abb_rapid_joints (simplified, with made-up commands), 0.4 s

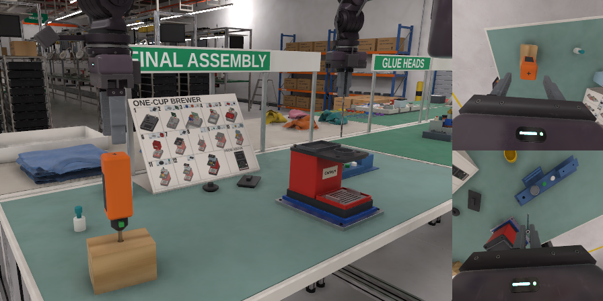R joints 117 60 -120 121 -77 7 11, 407 -259 290, 0 0 -100, -67 -74 0, 8. L joints 106 63 -120 70 -78 12 -19, 505 500 264, 0 0 -100, 90 -43 0, 68. Torso joints 889. Base. Camera 4 858 374, 59 -77 -23, -79 -61 1
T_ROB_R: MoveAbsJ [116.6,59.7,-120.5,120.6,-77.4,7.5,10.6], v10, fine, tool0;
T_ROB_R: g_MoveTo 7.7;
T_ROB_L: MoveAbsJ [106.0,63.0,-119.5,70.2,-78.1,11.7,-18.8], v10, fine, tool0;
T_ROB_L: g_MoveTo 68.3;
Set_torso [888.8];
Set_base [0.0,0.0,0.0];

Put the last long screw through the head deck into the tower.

T_ROB_R: MoveAbsJ [118.7,39.3,-116.2,119.0,-73.1,15.4,9.3], v300, fine, tool0;
T_ROB_R: g_MoveTo 0.0;
T_ROB_L: MoveAbsJ [106.1,63.1,-119.5,70.4,-78.2,11.7,-18.8], v10, fine, tool0;
Set_base [0.2,0.2,0.0];
